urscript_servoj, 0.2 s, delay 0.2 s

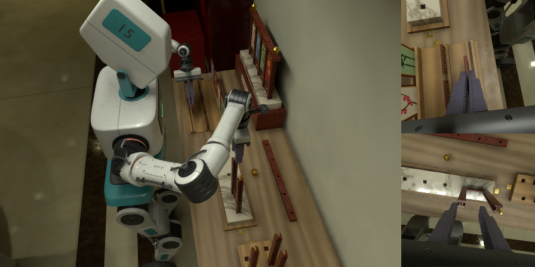R joints 129 39 -109 109 -60 86 61, 398 -156 1087, 0 1 -100, 6 -100 -1, 43. L joints 92 108 -113 126 -77 65 -76, 254 353 867, 3 -43 -90, -100 -6 0, 5. Torso joints 375. Base. Camera 261 -856 2029, 1 65 -76, 99 -9 -6
servoj([2.2454, 0.6791, -1.9106, 1.9050, -1.0495, 1.5086, 1.0587]) # right
rq_move(170) # right
servoj([1.6068, 1.8878, -1.9689, 2.1954, -1.3479, 1.1401, -1.3252]) # left
rq_move(245) # left
set_torso([0.375])
set_base([0.000, 0.000, 0.0000])

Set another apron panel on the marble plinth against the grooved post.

servoj([2.2559, 0.8800, -1.9681, 1.8244, -1.1239, 1.6134, 0.8060]) # right
servoj([1.5706, 1.6043, -1.9694, 2.3109, -1.4758, 0.9753, -0.9227]) # left
rq_move(255) # left
set_base([0.000, 0.000, -0.0001])
